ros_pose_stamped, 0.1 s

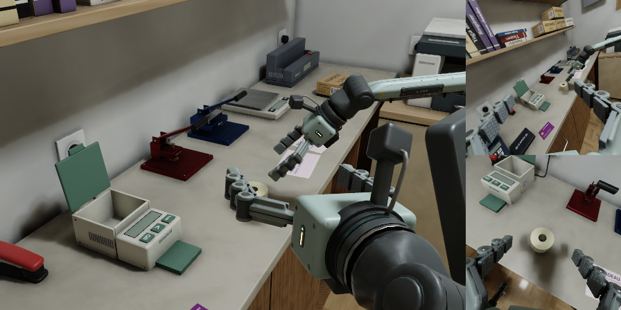R 555 -296 123, 64 20 -74, 31 -95 0, 116. L 365 142 366, 66 -73 -15, -75 -66 -10, 116. Camera 223 548 609, 41 -79 -46, -89 -46 0
right_pose: {position: {x: 0.5548, y: -0.2959, z: 0.1229}, orientation: {x: -0.922, y: -0.144, z: -0.354, w: 0.055}}
right_gripper: {position: 0.1160}
left_pose: {position: {x: 0.3648, y: 0.1423, z: 0.3662}, orientation: {x: 0.678, y: -0.342, z: 0.607, w: 0.234}}
left_gripper: {position: 0.1160}

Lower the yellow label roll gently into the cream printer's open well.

right_pose: {position: {x: 0.5584, y: -0.2943, z: 0.1188}, orientation: {x: -0.923, y: -0.145, z: -0.351, w: 0.054}}
right_gripper: {position: 0.1110}
